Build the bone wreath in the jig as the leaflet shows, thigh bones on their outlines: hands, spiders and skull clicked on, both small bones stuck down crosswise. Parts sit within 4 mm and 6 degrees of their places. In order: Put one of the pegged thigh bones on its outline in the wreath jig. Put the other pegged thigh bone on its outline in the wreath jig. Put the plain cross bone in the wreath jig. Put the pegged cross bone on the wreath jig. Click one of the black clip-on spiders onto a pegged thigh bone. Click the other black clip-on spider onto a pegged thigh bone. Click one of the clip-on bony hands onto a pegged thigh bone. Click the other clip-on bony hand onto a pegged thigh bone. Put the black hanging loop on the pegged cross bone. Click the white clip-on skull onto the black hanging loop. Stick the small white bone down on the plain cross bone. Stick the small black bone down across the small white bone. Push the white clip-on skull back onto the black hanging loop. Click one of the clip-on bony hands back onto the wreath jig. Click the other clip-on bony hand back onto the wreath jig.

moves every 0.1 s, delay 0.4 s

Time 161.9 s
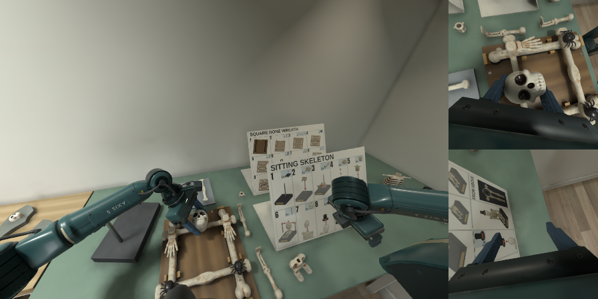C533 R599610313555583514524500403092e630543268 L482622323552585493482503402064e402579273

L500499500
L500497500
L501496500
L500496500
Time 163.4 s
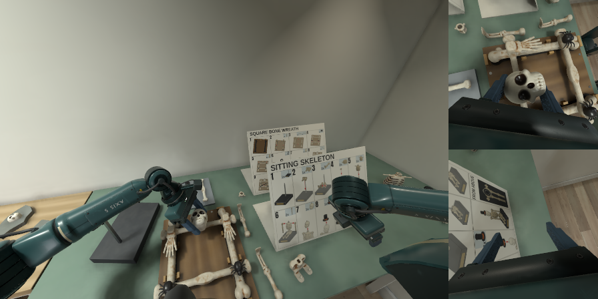C533 R599610312555583513524499403092e630542267 L482620322551586493482502402064e401578272

L499501500
hold
hold
hold
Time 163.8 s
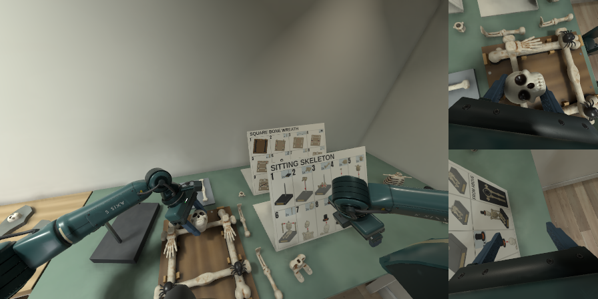C533 R599610312555583513524499403092e630542267 L482622322551586493482502402068e401579272

L500485500
L500469501500499500500
L501460504500497500500
L501461507500493500500
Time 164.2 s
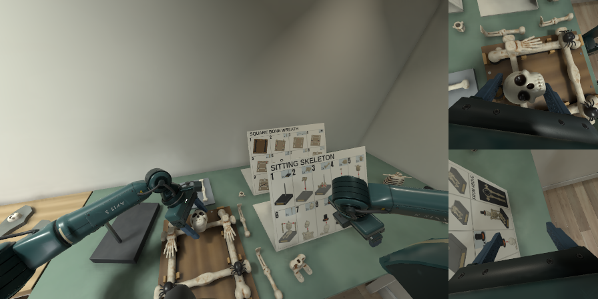C533 R599610312555583513524499403092e630543267 L481622322551586493482502402082e401579272

L502471511500488499500
L501485515500483499500
L500494517500481499500
L500497518500481499500
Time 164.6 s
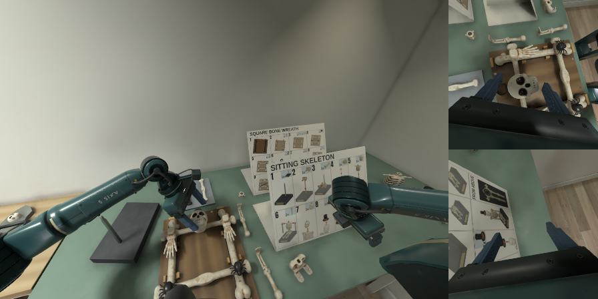C533 R599610312555583513524499403092e630543267 L481609323551586494485502401082e400574274

L500499518500481499500
L501499518500481500500
L500500517501481500500
L499501517501481500497
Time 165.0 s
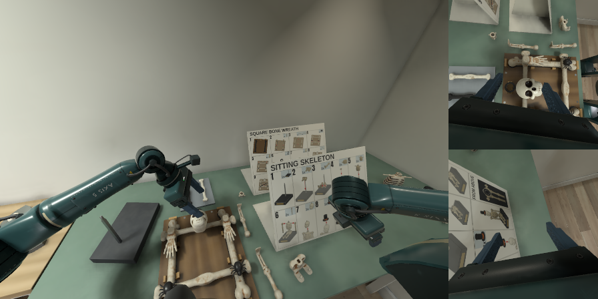C533 R599610312555583513524499403092e630543267 L482603329552585507510502401082e400571275

L499502517501481499500
L499502516500482499497
L500503516500482500500
L499504515501481500496
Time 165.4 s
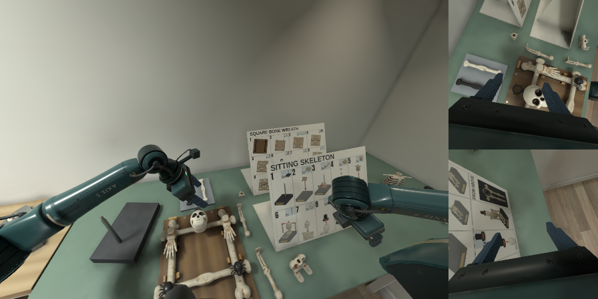C533 R599610312555583513524499403092e630543267 L482602337549585522538502407082e400571276

L499505515501481500500
L499506514501481499496
L498507514501481499500
L498508513501481500494
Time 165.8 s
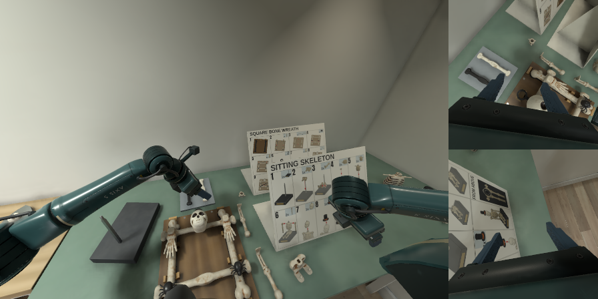C533 R599610312555583513524499403092e630543267 L481603344542584534562502421072e402572277

L498509513501481500500
L498509513501481500495
L498510512501481500500
L498510512501481500494
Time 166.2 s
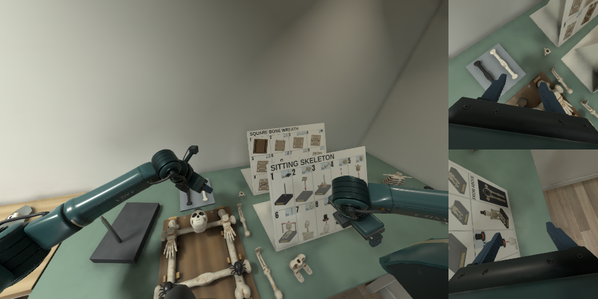C533 R599610312555583513524499403092e630543267 L481606350531583545581501442063e406573278

L497510512501481500500
L498509511501481500494
L498510511501481500500
L498510511501481500495
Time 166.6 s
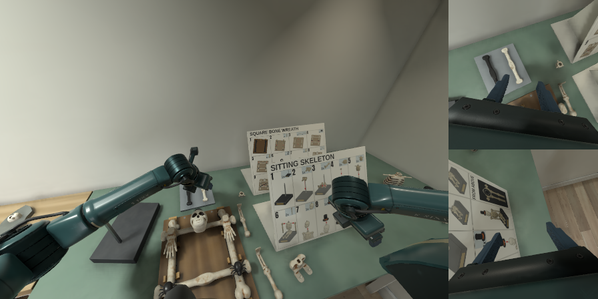C533 R599610312555583513524499403092e630543267 L480611356517583553595501467052e411576280

L497510511501481500500e518500506
L498509510501482499496e516494508
L498507509501485500500e514490509
L498506507501488500500e511489508
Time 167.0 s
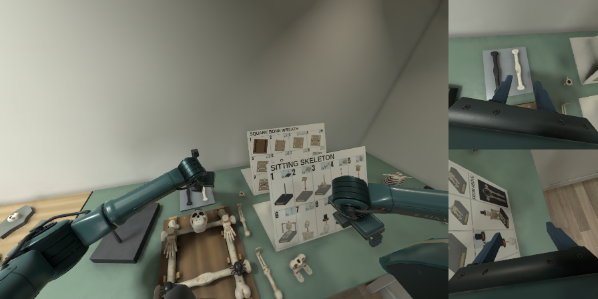C533 R599610312555583513524499403092e630543267 L479615361502583556600501496041e419578282

L498504505501492500500e506490506
L499502503500496500500e503492504
L500501501500498500500e501494503
Le500495502
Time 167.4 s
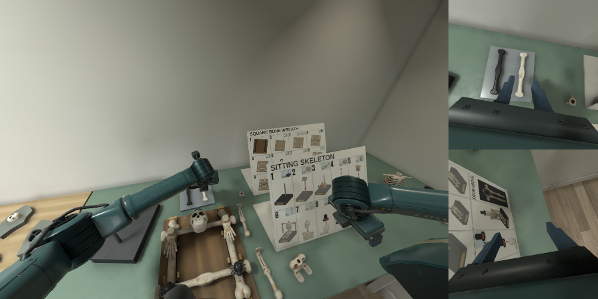C533 R599610312555583513524499403092e630543267 L478619365488582556598501520036e426576286

hold
hold
hold
L498508507
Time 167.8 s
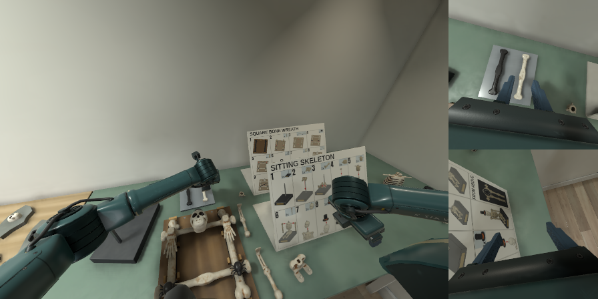C533 R599610312555583513524499403092e630542267 L478620366484582555596500527036e428573288

L496517515
L495522518500499499500
L495523517
L497522511e510501501
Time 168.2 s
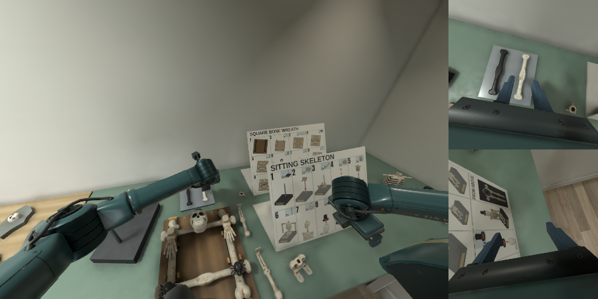C533 R599611312555583513524499403092e630543267 L478620366485582555596500526036e428572288

L499520505e507499502
L499516502e504500500
L500512500
hold
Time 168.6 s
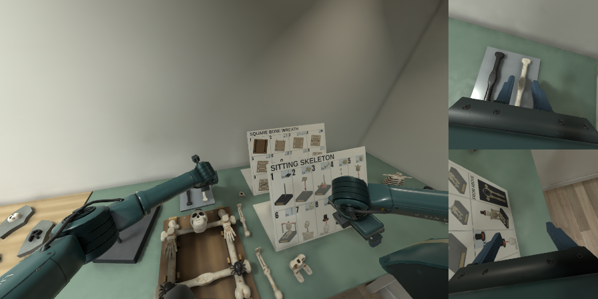C533 R599611312555583513524499403092e630543267 L476630373485582555596500528036e433574288

L500502499
L500500500
L500500500500500500464
hold
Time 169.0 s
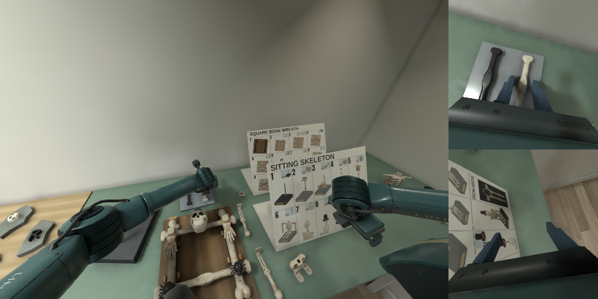C533 R599610312555583513524499403092e630542267 L476636374485582555596499527036e436574288

L500500500
hold
hold
hold
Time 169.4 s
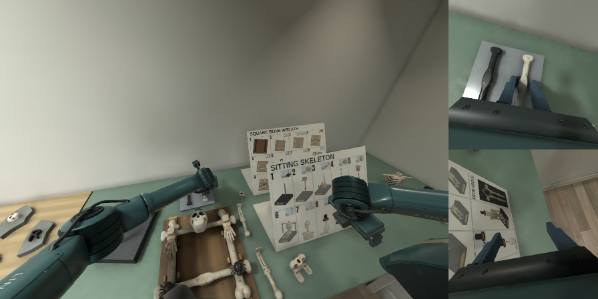C533 R599610312555583513524499403092e630542267 L476636374485582555596499527026e436574288

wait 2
L500485500
L500470499500501500500
L502461492500506500500
L503462484499511500500
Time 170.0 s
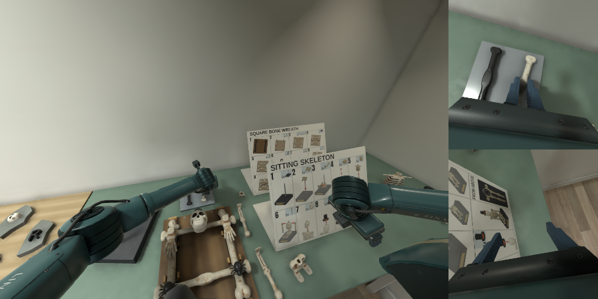C533 R599610312555583513524499403092e630542267 L476636374485582555596499527015e436574288

L504468478499516500500
L505476475500518500500
L506480474500519500500
L507481473499519500500
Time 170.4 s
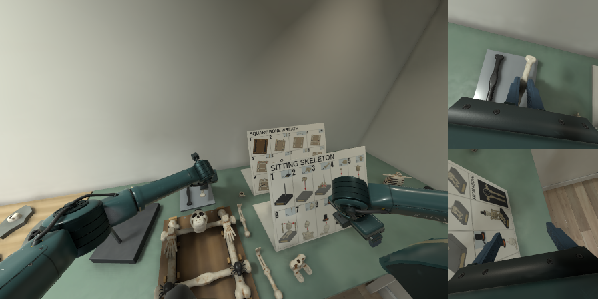C533 R599610312555583513524499403092e630542267 L476623372488582556598499521015e430570289

L507480473499519500500
L506481473500519500500
L506482473500519500500
L506483472499519500500
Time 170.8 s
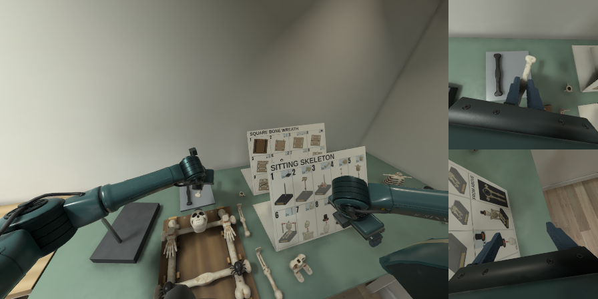C533 R599610312555583513524499403092e630542267 L478613361503582558600500495015e416566286

L506485472499519500500
L506487472499519500500
L506490471499519500500
L506493471500519499500
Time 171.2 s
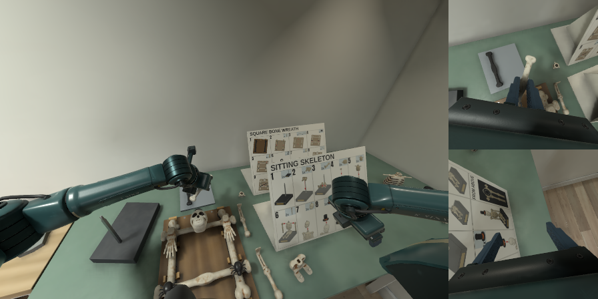C533 R599610312555583513524499403092e630542267 L481604349519582555594500467015e406563283

L505496470500519499500
L505499470499519500500e486495490
L505501469499519500500
L506504469500519500500
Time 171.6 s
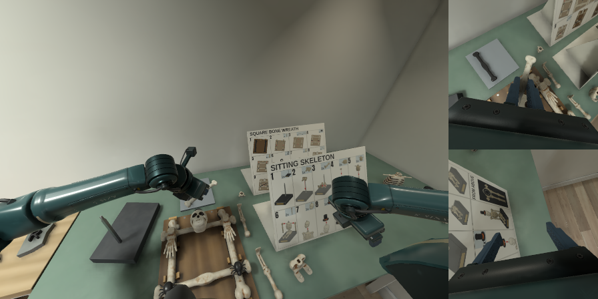C533 R599610312555583513524499403092e630542267 L483599336533582547581500442015e398560278

L505507468500519500500
L505510468499519500500
L505512468499519500500
L504514468500519500500
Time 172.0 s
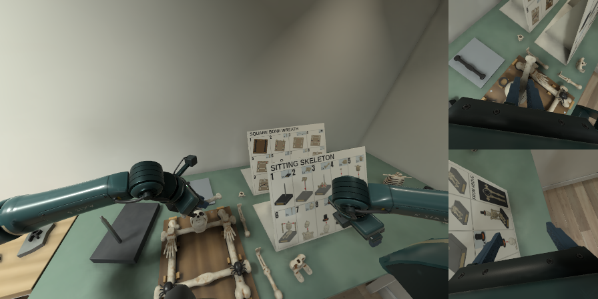C533 R599611312555583513524499403092e630543267 L485599323545582536562500421015e392559274

L504514467500519500500
L504515467499519500500
L504516467499519500500
L504517468500518500500e498505496
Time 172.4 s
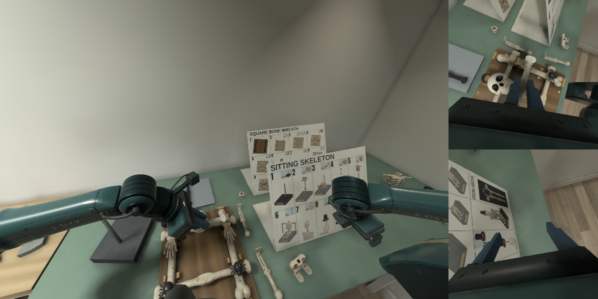C533 R599611312555583513524499403092e630543267 L488603309553582521537500407015e389561270

L503523473500515500500e501508497
L502529480500512500500e501512496
L501525489
L500517496500502500500
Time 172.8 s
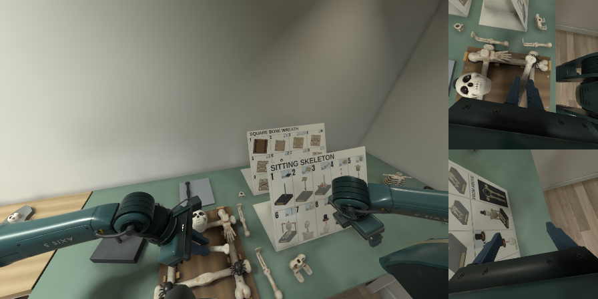C533 R599611312555583513524499403092e630543267 L489610295557582506510500400015e387564267

L500509499
L500504500
hold
hold
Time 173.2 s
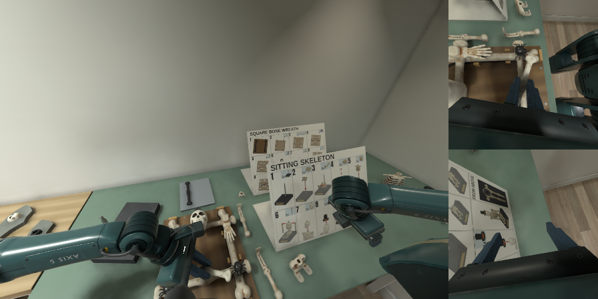C533 R599610312555583513524499403092e630543267 L490620288558582498496500400015e388568265

hold
L499506499
L499512497500500499500
L499512497
L499508499
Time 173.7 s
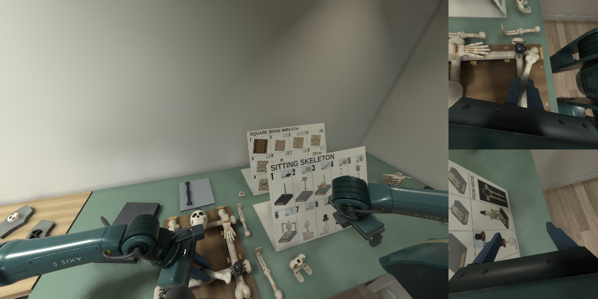C533 R599610312555583513524499403092e630543267 L490622287558582498495500400015e388569265

L500504500
L500504500
hold
hold
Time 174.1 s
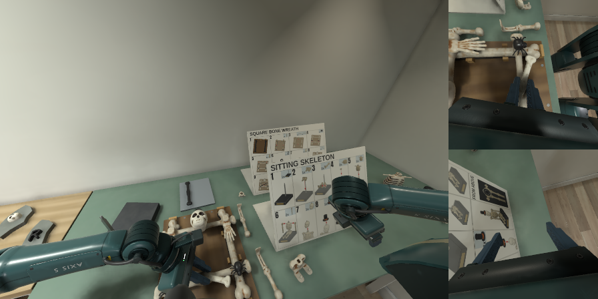C533 R599610312555583513524499403092e630543267 L490626287559581498496500400015e388571263

L500502501500500500504
L500500501500500500511
hold
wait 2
L500498500
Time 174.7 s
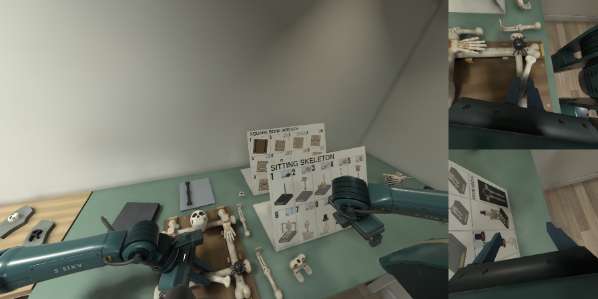C533 R599610312555583513524500403092e630543267 L490626287559581498495500400015e387571263

L500492500
L499487500
L500490500
hold
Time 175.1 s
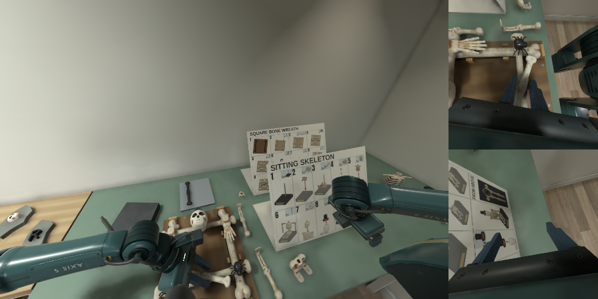C533 R599610312555583513524499403092e630543267 L490626287559581498495500400026e388571263

hold
L500500500500500500474
hold
hold
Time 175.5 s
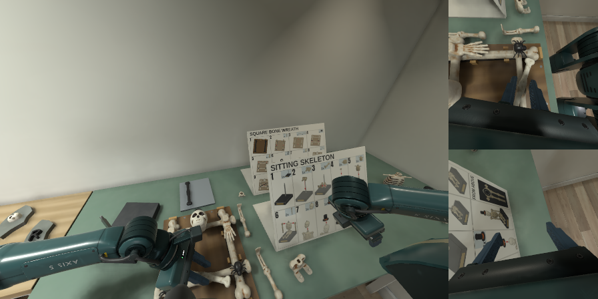C533 R599610312555583513524499403092e630543267 L490622287559581498495501400026e387570263

hold
hold
hold
L500501500
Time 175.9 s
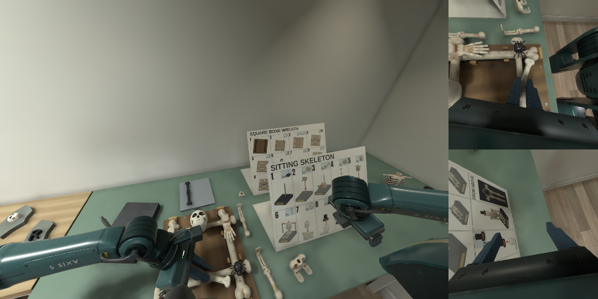C533 R599610312555583513524499403092e630543267 L490622287559581498495501400007e387570263

L500503500
L500505500
L501505500
L501505500
L501505500
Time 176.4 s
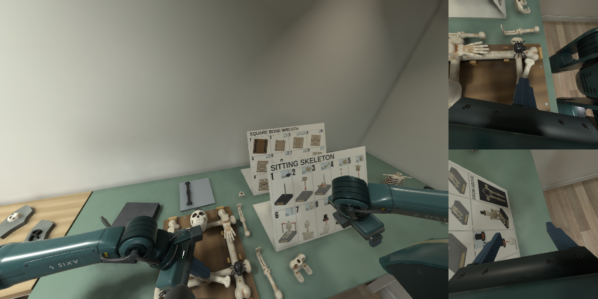C533 R599610312555583513524499403092e630543267 L490622287559581498495501400000e387570263

L501507500
hold
L501507500
hold
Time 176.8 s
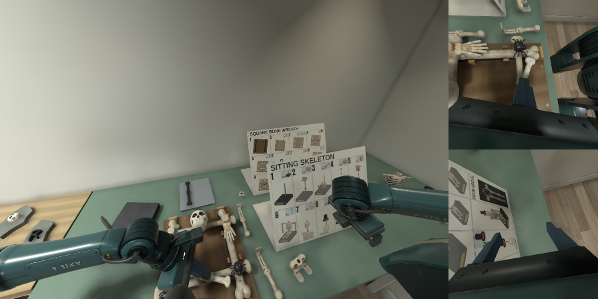C533 R599610312555583513524499403092e630543267 L490623287559581498495501400000e387571263

hold
hold
L501509500
L502510500
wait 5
L500506500
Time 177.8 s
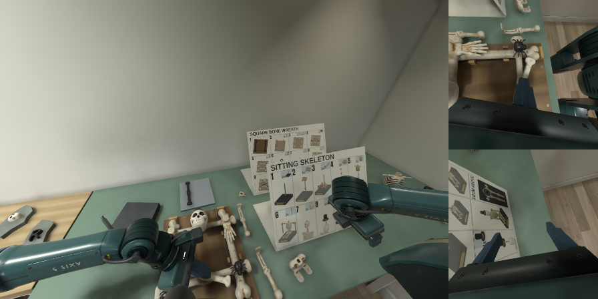C533 R599610312555583513524500403092e630543267 L490624287559580498495501400000e388571263

L500501500
L499493500
L499482502
L497470508500496501500
L496465514500491501500e495479505
L493471522500486501500
L492480528499483501500
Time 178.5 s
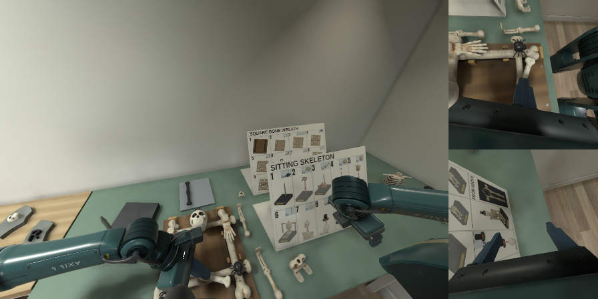C533 R599610312555583513524499403092e630542267 L490622287559581498495500400000e387570263

L490484530499481502500
L490485530500481502500
L490486530500481501500
L490485530500481501500
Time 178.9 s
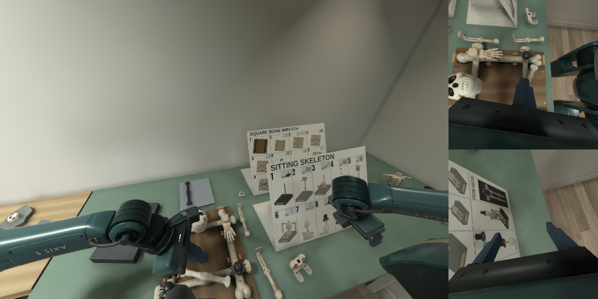C533 R599610312555583513524500403092e630542267 L488610293558582505507501400000e386563265

L490487529499482502500
L490489529499482502500
L490492528499481502500
L489494528500481501510e506492508
